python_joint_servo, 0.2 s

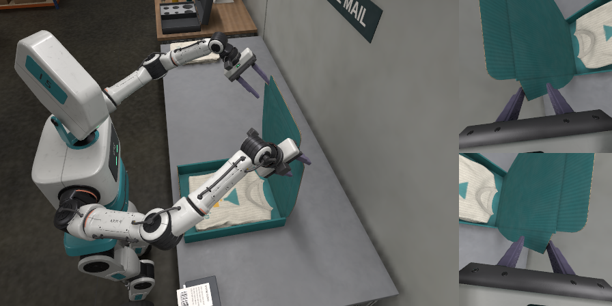R joints 113 31 -89 56 95 -68 -69, 728 -215 437, 65 25 -72, 74 0 67, 60. L joints 106 28 -74 55 84 -73 -68, 732 194 441, 66 -26 -71, -73 0 -68, 60. Torso joints 377. Base. Camera 387 -763 1181, 14 65 -75, 98 -20 1
right.servo_j([1.971, 0.549, -1.551, 0.980, 1.657, -1.179, -1.196])
right.gripper.move(0.060)
left.servo_j([1.854, 0.494, -1.291, 0.961, 1.459, -1.271, -1.192])
left.gripper.move(0.060)
torso.move(0.377)
base.move(0.000, 0.000, 0.000)

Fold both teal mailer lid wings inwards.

right.servo_j([1.986, 0.601, -1.554, 1.080, 1.667, -1.218, -1.150])
right.gripper.move(0.052)
left.servo_j([1.872, 0.545, -1.325, 1.059, 1.498, -1.309, -1.130])
left.gripper.move(0.052)
torso.move(0.376)
